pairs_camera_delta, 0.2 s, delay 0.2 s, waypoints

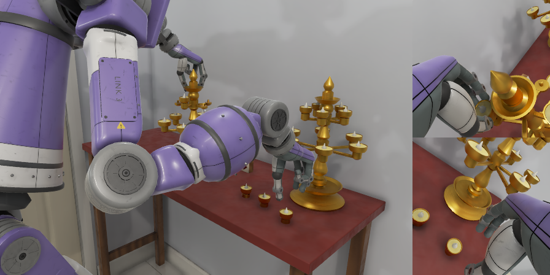R 189 118 769, 4 95 32, 79 -22 57, 52, tips 15 13 124, 24 80 125, 6 80 125, -10 40 66. L -45 -163 1091, 5 95 31, -95 14 -28, 23, tips 14 -28 124, 24 -66 126, 5 -66 125, -11 -43 56. Base. Camera 431, 1 -96 -29

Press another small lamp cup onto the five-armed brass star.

R: position x=-1 y=+0 z=+0 rotation rx=+0.0 ry=-0.5 rz=-0.1 grip=+1 thumb thumb_x=+0 thumb_y=+0 thumb_z=+0 index index_x=+0 index_y=+0 index_z=+0 ring ring_x=+0 ring_y=+1 ring_z=-1 | L: position x=+0 y=+9 z=+2 rotation rx=-0.1 ry=+0.1 rz=+0.1 grip=-14 thumb thumb_x=+6 thumb_y=-35 thumb_z=-15 index index_x=-3 index_y=+19 index_z=-7 middle middle_x=+1 middle_y=+15 middle_z=-6 ring ring_x=+1 ring_y=+1 ring_z=+0 | base forward=-1 left=+0 turn_left=+0.0
